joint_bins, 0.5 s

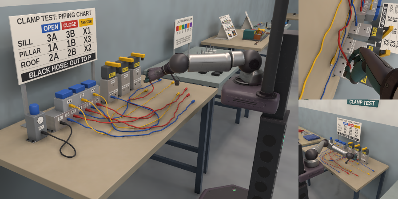R joints -35 91 -74 100 -21 -74 11, 680 -84 75, 73 -40 -56, 46 89 -4, 3, tips 18 33 107, 19 58 108, 6 45 62, -10 43 56, -22 42 51. Torso joints 743. Base. Camera -214 1517 671, 45 -82 -37, -87 -49 2

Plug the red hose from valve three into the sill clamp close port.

110 127 129 104 105 116 136 0 128 128 128 128 128 128 128 128 128 128 128 128 128 128 128 127 128 128 128
